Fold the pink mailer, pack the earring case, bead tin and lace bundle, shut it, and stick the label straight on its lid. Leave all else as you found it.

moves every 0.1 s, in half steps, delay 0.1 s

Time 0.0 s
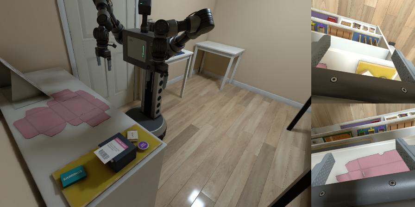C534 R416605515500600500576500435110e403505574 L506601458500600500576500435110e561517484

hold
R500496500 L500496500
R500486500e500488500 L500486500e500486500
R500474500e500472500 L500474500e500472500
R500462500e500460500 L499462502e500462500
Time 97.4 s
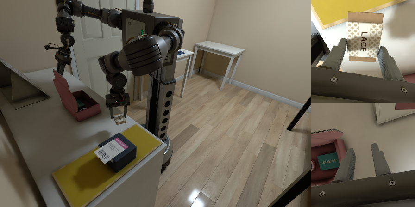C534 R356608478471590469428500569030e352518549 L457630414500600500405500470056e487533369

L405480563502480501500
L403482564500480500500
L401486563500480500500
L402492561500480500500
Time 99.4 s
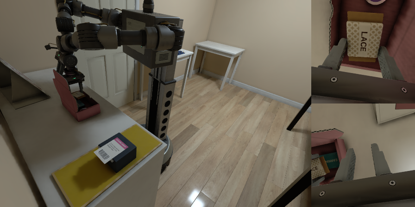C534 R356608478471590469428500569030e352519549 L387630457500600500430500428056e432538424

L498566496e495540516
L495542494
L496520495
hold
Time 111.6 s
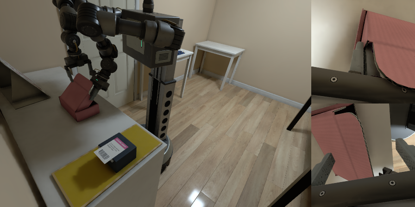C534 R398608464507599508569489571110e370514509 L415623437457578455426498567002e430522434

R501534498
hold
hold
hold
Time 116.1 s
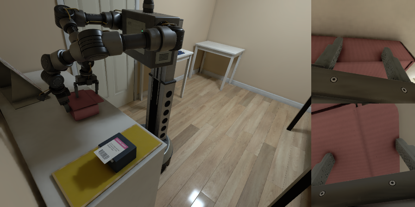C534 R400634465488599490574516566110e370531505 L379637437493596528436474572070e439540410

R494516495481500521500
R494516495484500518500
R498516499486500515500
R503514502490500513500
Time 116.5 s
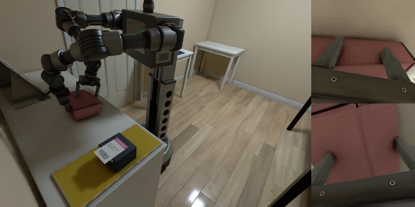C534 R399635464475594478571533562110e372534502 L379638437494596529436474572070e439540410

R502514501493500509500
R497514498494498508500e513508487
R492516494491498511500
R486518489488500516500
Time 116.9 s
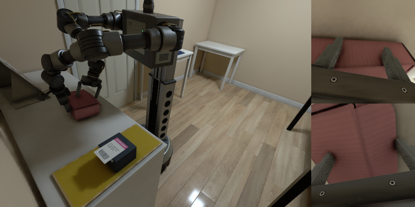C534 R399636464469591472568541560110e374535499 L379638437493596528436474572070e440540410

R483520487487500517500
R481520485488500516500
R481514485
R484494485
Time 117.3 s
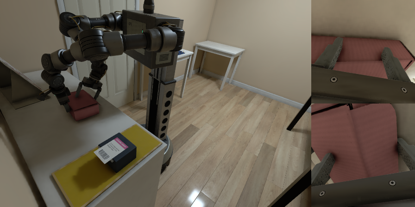C534 R397639462461585465564553557110e378538495 L379637437493596528436474572070e440540409

R489476491
R492466494500500500500
R492462494502500497500
R487464490505500494500
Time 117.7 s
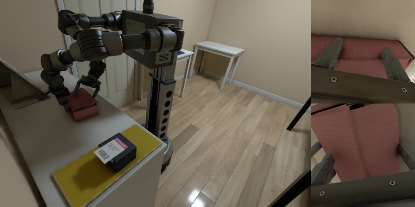C534 R395633461462586466564552557110e377534497 L379637436493596528436474572070e440540409

R486468489506500492500
R486468489509500492500
R486468489508500493500
R487470487505500494500
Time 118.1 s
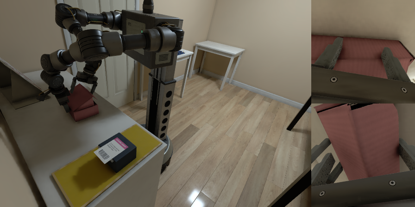C534 R393627459467590471567544560110e373527501 L379637436493596528436474572070e440540409

R489480491e497476508
R494492495e499488502
hold
R498500499500502500500
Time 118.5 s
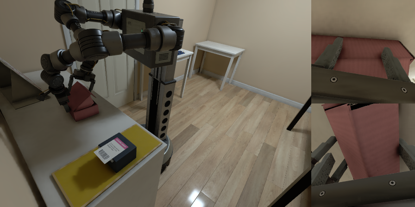C534 R392624458469591472568542560110e372524503 L379637437493596528436474572070e440540410

hold
hold
R508508506500500500460
R515514514502500497500
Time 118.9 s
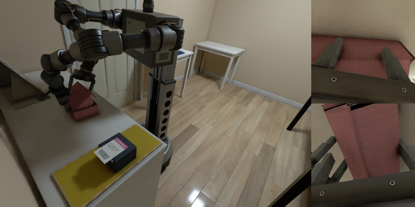C534 R392624458469591472568542560110e372524503 L379638437493596528436474572070e439540410

R508514506509500492500
R492510494514500485500
R487512490517500481500
R498532499524500473500
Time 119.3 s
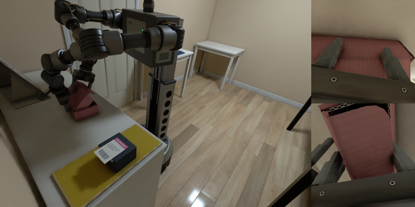C534 R392624458473593475570537562079e371525504 L379637437493596528436474572070e439540410

R500544503528500466500
R502552504531500463500
R508552509528500466500
R515546517525500474500
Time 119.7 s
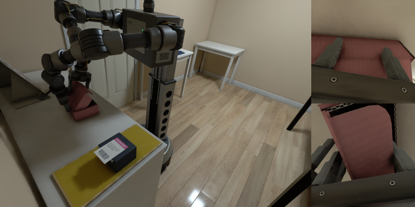C534 R390625456480596482572527564081e369525506 L379637437493596528436474572070e439540410

R524534524517502485500
R528524529506502495500e506508492
R530510530501500498500e504500495
R531504532505500496500e504498495
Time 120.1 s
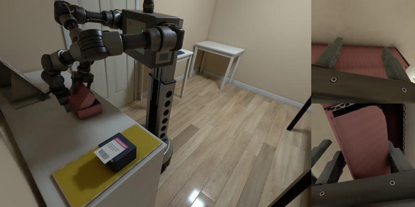C534 R394627459477595479571532563071e371525505 L379638437494596529436474572070e440541410

R526508525514500485500
R518514519523500477500
R513526513528500471500
R511538511531500466500
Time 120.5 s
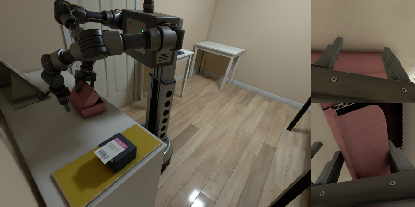C534 R397626462483597485573523565073e370525505 L379637437493596528436474572070e440540410

R507542508528500466500
R500534503524500473500
R505540506520500477500
R507542511517500481500
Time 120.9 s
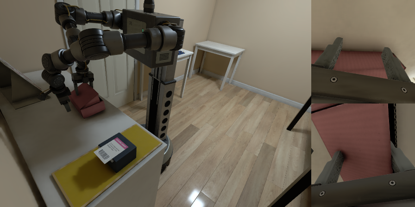C534 R397628462495600495575507566075e369528507 L380637438493596528436474572070e439540410

R507542511
hold
R509540512520500480505
hold
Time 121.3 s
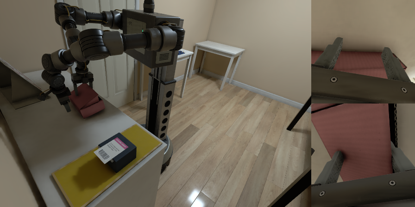C534 R397629462494600494575508566075e369528507 L380637437493596528436474572070e439540410

R512538514
hold
hold
hold
R512536514515500484500 L503480487501486498460
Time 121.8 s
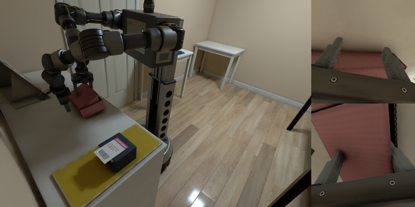C534 R397629462495600495575508566075e369528507 L380637437493596528436474572070e439540410

R513532513510500490500 L512456474502468494460
R513528513508500493500 L533444467505446491460
R511522511505500496500 L552446472507428488460e563472415
R510518510501500498500 L563450478510418487464e573476415
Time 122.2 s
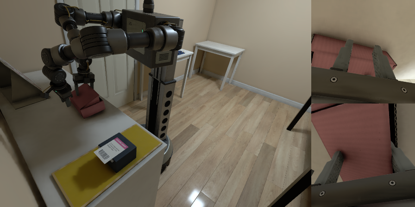C534 R398630462491599491574513565075e369529506 L385628433489595528417476550030e445536401

R508512506499500502500 L568456487508416486500e570484425
R506508505499500502500 L569466505508416486500
R505506504499500502500 L567474524508416486500
L568480540509416485500
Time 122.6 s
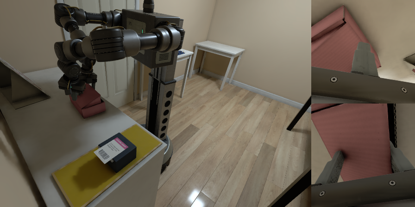C534 R399630464486598487574519565073e369529506 L399619432481595524402483491000e460533385

L568484550508418486500e513500490
Re501504498 L562502561507428488500e492506507
L551520565506444489500e474520518
R500504500 L530534543505468494500e479528517
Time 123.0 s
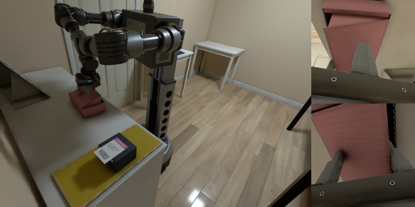C534 R399630464486598487574520565072e370529505 L413617443478596518420492440000e463534383

L509536517
L502528501
hold
hold
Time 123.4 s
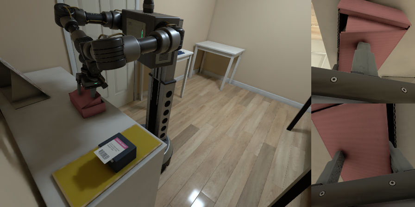C534 R399630464486598487574520565072e370529505 L415623447477596517426495433000e460539385

R500500500500500500500
hold
hold
hold
R498500499501500498511 L498504499
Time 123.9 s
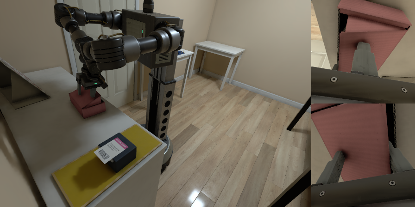C534 R399630464485598486573520565071e370529505 L415623447478596517426495433000e460539385

L498506499
hold
R500500500 L500506500
R502490501502500497500 L500504500
R505480504 L502504501
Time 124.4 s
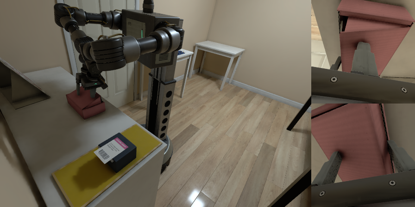C534 R399630464486598487573520565082e370529505 L415624447478596517426495433000e460539385

R505462506 L502506501
R507448508 L502508501
R508440509 L503512502
R509442507 L503516502
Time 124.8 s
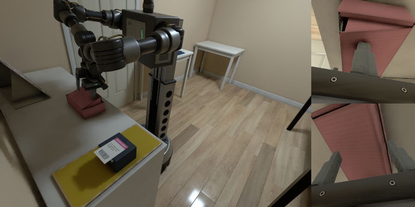C534 R400621465487598487574519565082e370523507 L415625447478596517426495433000e460540385

R505462504 L503520502
L503522502
R500500500 L502524501
L502522501
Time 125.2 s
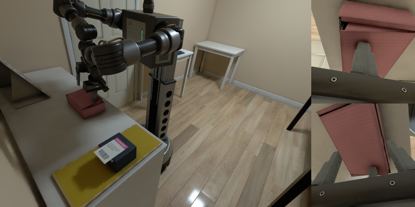C534 R401614466487598487574518565082e370516508 L416629448477596517426495433000e460543385

L500520500
L500516500
L500512500
L500508500
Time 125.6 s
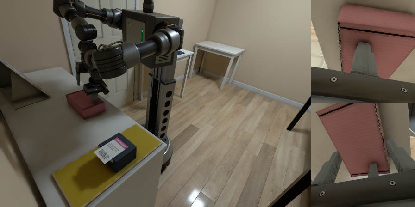C534 R401615466487598487574518565082e370516508 L416632448478596517426495433000e461547386

hold
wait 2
L500488500
L500470500
L500448500
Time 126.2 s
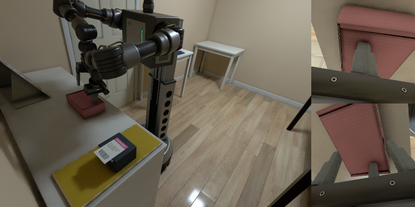C534 R401615466487598487574518565082e370516508 L416631448478596517426495433000e460545385

L500438500
L500442500
L500458500e499460502
L500476500
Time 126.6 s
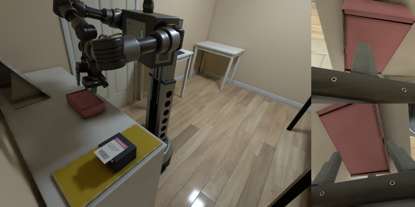C534 R401615466487598487574518565082e370516508 L416621448477596517426495433000e460538385

hold
hold
hold
B500500501
B500500506
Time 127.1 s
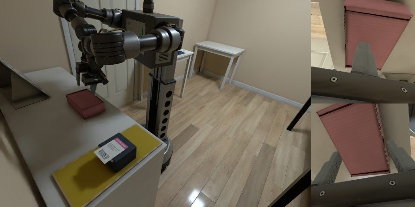C534 R401615466487598487574518565082e370516508 L416618448478596517426495433000e460535385

B500500512
B500500519
B500500525
R501500498 B500500532
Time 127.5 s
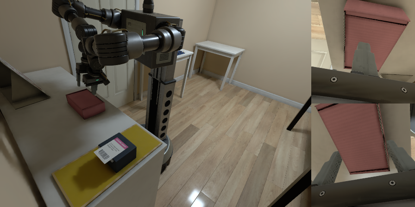C534 R403615462487598487571518568082e371516502 L419618445477596516429495430000e467535383

R501500498 B500500538
B500500543
L501500498 B500500548
B500500554
